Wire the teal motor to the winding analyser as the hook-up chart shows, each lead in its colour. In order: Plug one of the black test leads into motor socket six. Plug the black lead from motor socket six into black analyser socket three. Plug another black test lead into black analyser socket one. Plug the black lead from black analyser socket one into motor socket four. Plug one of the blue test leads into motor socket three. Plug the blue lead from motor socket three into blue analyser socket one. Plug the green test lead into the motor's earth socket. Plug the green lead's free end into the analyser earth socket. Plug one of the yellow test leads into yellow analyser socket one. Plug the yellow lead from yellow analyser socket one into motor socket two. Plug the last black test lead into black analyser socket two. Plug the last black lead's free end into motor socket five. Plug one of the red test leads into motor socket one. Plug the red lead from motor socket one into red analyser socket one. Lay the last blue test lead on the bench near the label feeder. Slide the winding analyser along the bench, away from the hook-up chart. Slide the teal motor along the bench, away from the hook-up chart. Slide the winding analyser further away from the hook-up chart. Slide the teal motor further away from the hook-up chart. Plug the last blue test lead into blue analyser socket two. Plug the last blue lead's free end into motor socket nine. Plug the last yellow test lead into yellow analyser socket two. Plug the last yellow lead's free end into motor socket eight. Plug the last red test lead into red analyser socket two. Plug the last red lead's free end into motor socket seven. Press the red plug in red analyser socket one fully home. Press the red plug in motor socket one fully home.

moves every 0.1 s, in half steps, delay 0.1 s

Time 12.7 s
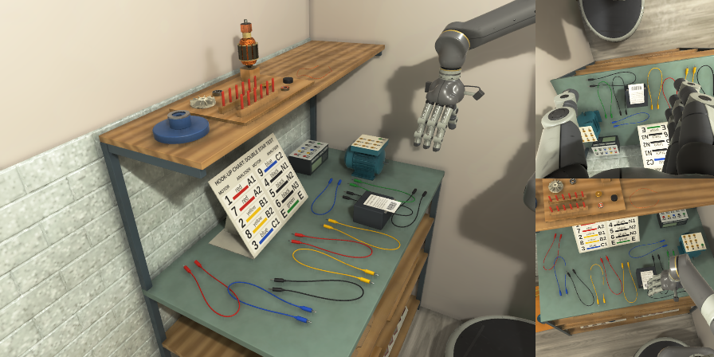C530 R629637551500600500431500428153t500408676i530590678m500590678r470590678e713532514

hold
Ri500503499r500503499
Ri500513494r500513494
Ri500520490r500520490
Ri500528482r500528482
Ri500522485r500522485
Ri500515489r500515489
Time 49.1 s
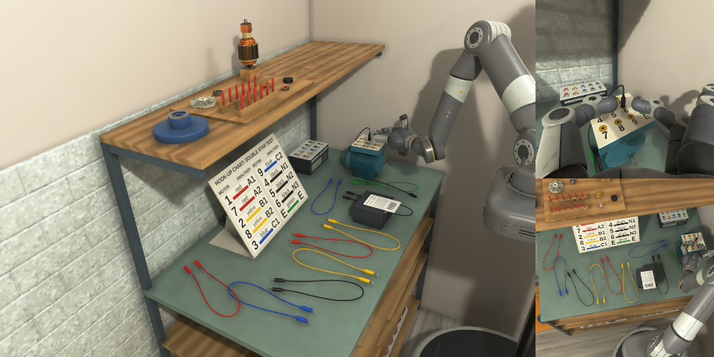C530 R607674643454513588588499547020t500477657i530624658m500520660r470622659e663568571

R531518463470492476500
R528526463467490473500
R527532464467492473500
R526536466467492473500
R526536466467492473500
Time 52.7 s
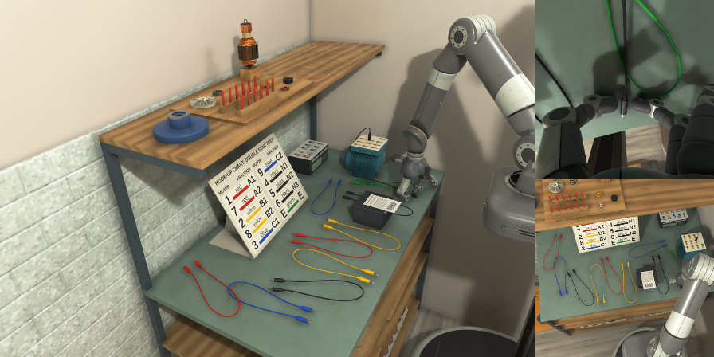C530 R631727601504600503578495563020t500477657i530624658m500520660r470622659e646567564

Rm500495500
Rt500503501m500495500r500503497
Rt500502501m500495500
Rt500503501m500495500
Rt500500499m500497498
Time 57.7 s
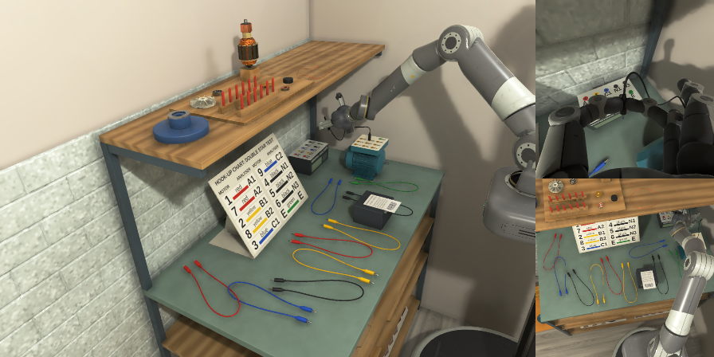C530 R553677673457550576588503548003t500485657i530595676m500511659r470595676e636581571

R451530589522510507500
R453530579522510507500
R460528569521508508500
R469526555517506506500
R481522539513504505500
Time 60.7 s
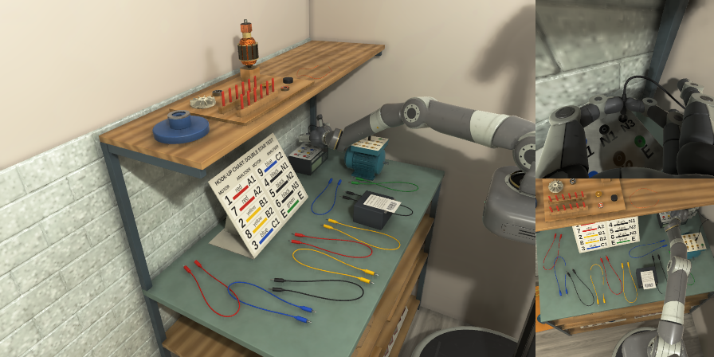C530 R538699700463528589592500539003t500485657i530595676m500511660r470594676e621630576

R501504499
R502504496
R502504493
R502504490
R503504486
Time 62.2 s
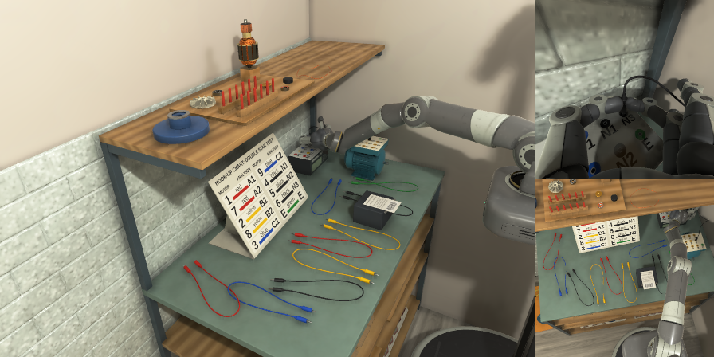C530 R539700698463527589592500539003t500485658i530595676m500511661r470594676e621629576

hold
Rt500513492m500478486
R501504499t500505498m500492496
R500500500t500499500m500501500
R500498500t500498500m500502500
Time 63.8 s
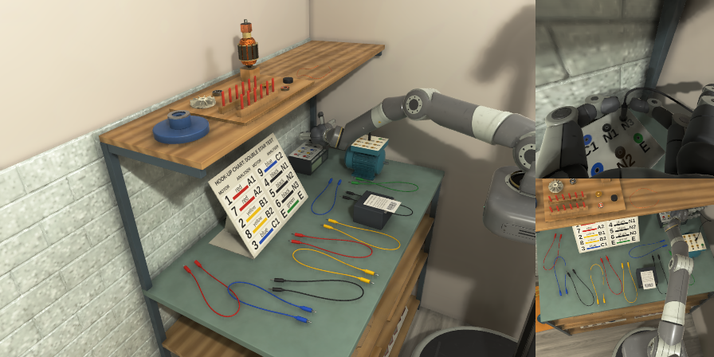C530 R539695698463528589592500539015t500480658i530624658m500518660r470624658e622623576

R501500499t500505500i500501499m500495500r500501499
Rm500495500
R501500501t500504500m500495500
Rt500504500m500495500
Rt500504500m500495500
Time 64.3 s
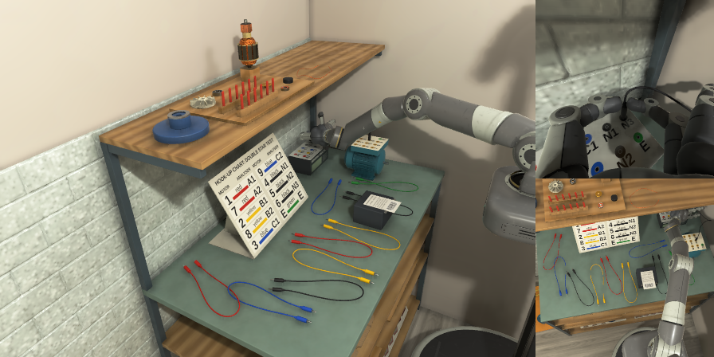C530 R539695698463528589592500539004t500485658i530623659m500512660r470623659e622622576

Rt500504500m500495500
R500508500t500504500m500494500
R500518497t500502498m500496497
R500524497t500509494i500499501m500485490r500499501
R500526497t500515490i500495504m500475482r500495504
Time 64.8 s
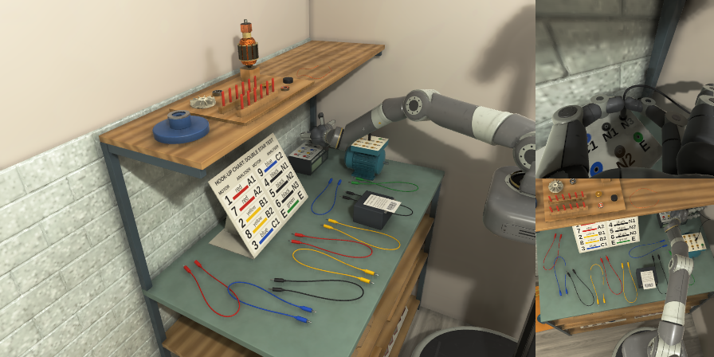C530 R539697698463527589592500539000t500487659i530623659m500509662r470623659e622624576

R500530497t500518488i500491507m500471479r500491507
R502532496i500491507r500491507
R502532496i500492506r500492506
R502530496i500492505r500492505
R501520499i500492505m500471478r500492505
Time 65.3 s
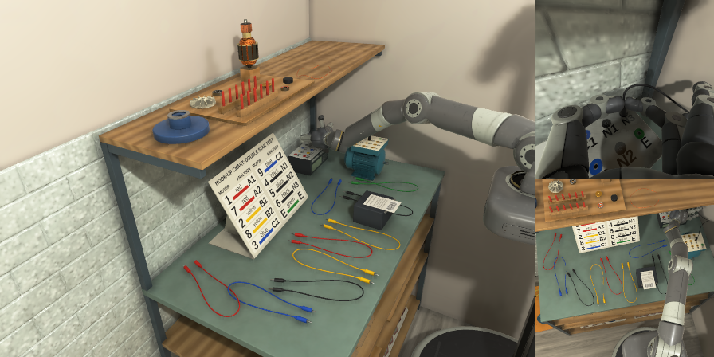C530 R539698697463526589592500539000t500487659i530612667m500509662r470612667e622626576

R500514500i500493505r500493504
R500512500i500492504r500492504
Ri500495503r500493504
Ri500499500r500494503
Ri500498501r500494503
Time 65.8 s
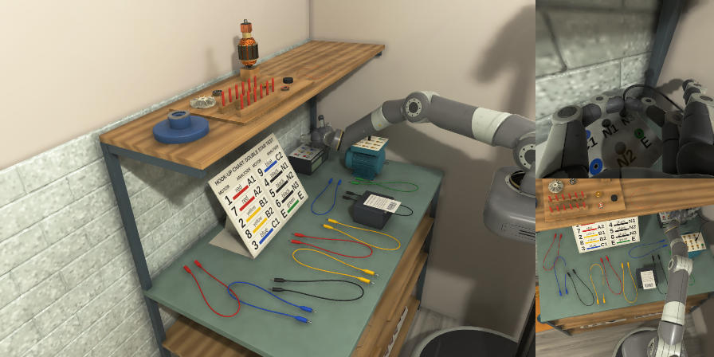C530 R539698697463527589592501539000t500487659i530601674m500509662r470601673e622625576

R499512499r500496502
R499506499t500514490i500502499m500477483r500503498
R499496499t500502495i500514491m500493492r500516490
R499494499t500493499i500520486m500508497r500522486
Rt500490500m500512498r500519487
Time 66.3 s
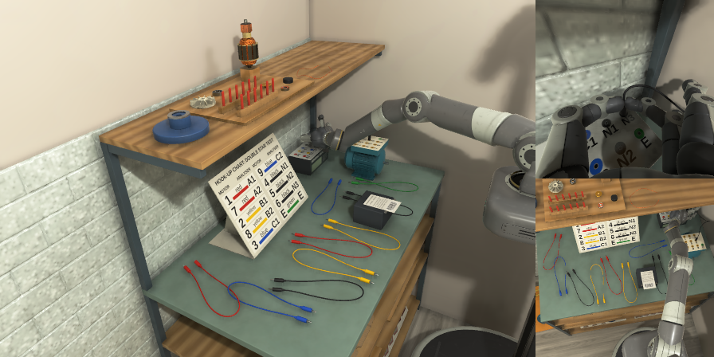C530 R539698697463528589592500539000t500486658i530608670m500509661r470605671e622624576

Rt500490501i500513489m500514500r500512491
Rt500494500i500508494m500507501r500508494
R502496496t500498500r500505496
R505492487r500504497
R511488479
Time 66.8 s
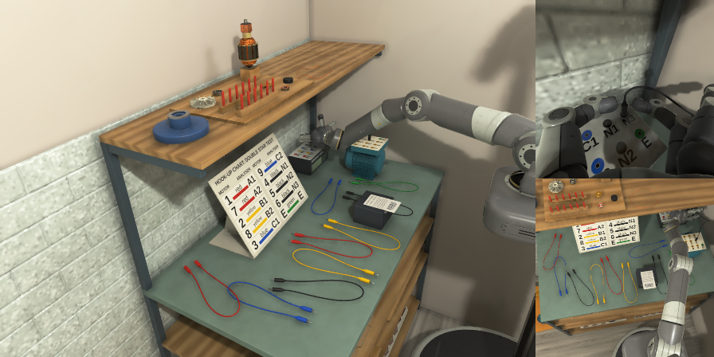C530 R539697697463528589592500539021t500477657i530625656m500521660r470623658e622623576

R515488470
R519482461
R518476454
R516474453503498492500
R512472454506496480500
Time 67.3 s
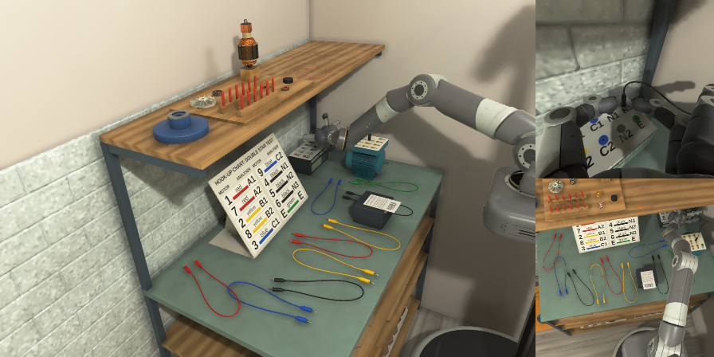C530 R544692686463527589592499539021t500477658i530624658m500521660r470625656e625606576

R507464439507490464500
R503452421508486447500
R502450414505482438500
R501460415499478433500
R502476425496472433500
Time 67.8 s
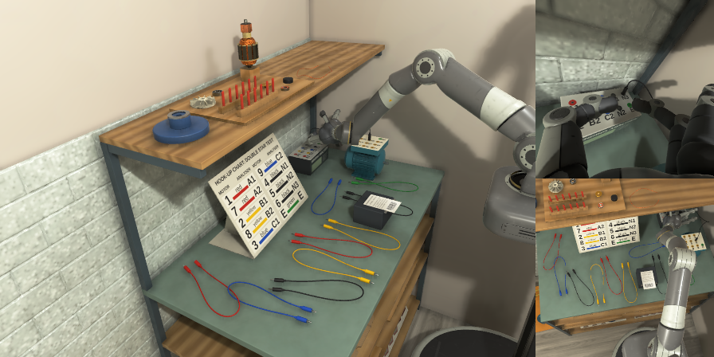C530 R546681666465537586576459549021t500477658i530624658m500521660r470625657e621581560

R502488431494464435500
R505504438493456436500
R508516447494450437500
R510528455496444439500
R512536459498438442500
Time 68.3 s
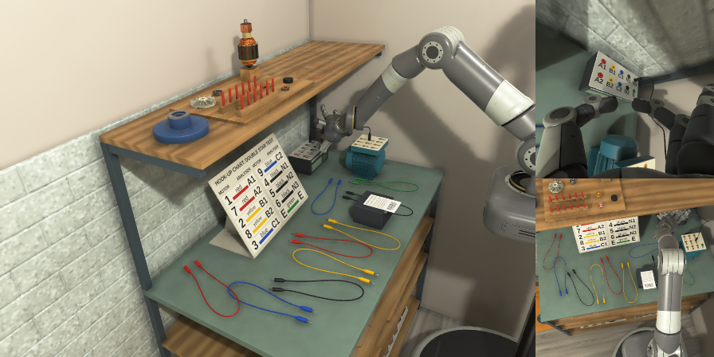C530 R547682649463562570516430570021t500477658i530624658m500521660r470625657e618570546

R516542464499436446500
R520544468499434449500
R521542470501430453500
R523540468500428456500
R524538470500428459500e530508535
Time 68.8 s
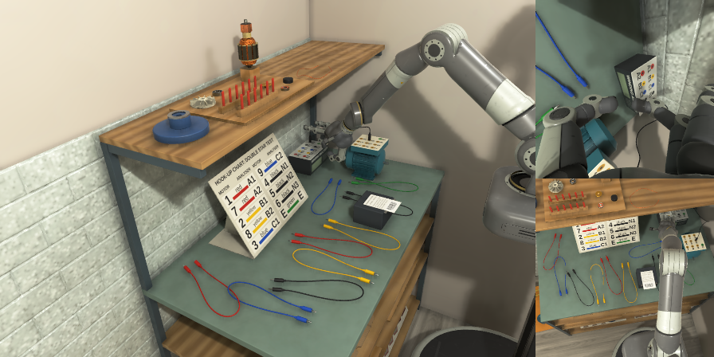C530 R552694639461580546439440553021t500477658i530624658m500521660r470625657e624570552

R524536467502426460500e526510531
R526530463502426463500
R529526460500426465500
R532522457499424466500
R530520453499422466500
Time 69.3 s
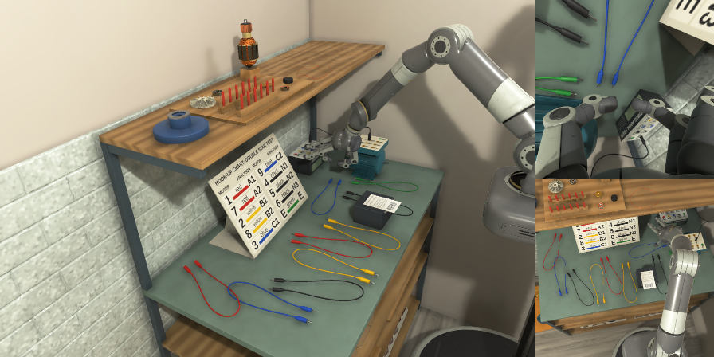C530 R560703628469592523405470492021t500477658i530624658m500521660r470625657e630571559

R530518450496422469500
R532520449493422469500
R532524452491424470500
R527528456490430474500
R518532467490448480500
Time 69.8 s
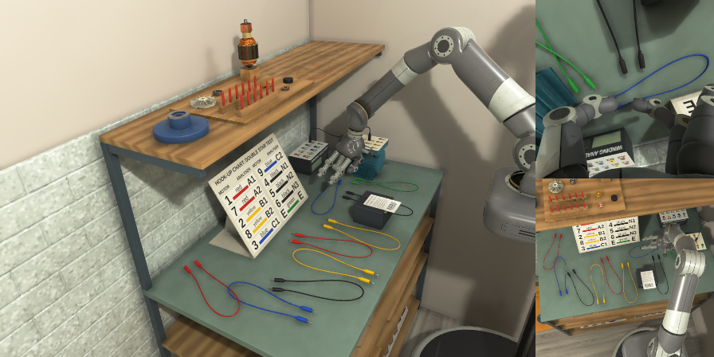C530 R569709614489599502431494428021t500477658i530624658m500521660r470625657e632575564

R511534479491472487500
R505524487495488494500
R502510496
hold
hold
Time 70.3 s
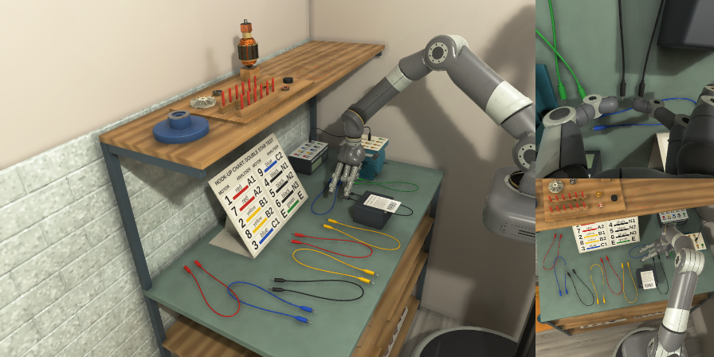C530 R572715609497600496447495415021t500477658i530624658m500521660r470625657e630579566

R503522497
R507542496
R507546496
R504540496
R503532497
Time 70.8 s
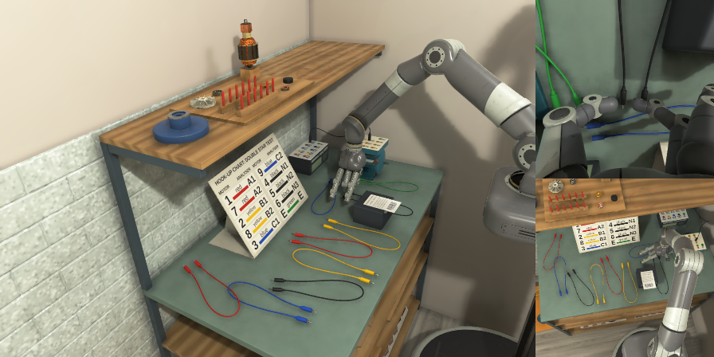C530 R573723609497600495447495416021t500477658i530624658m500521660r470625657e629584568

R501524499
R501512501
Rm500501502
hold
R500506497m500501503
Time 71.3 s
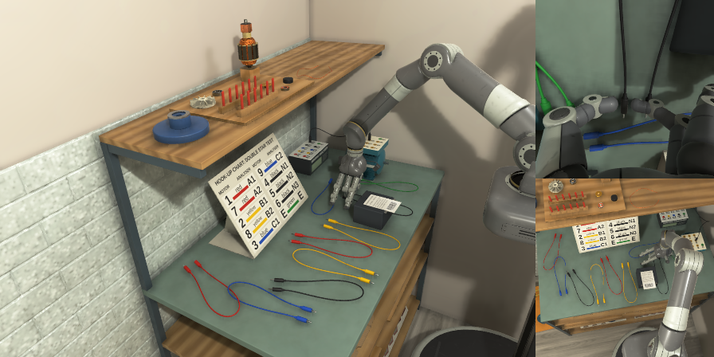C530 R573726609496600495447494416019t500477658i530624658m500520658r470625657e629586569

hold
hold
Rt500502500m500500502
Rt500505500m500496501
hold
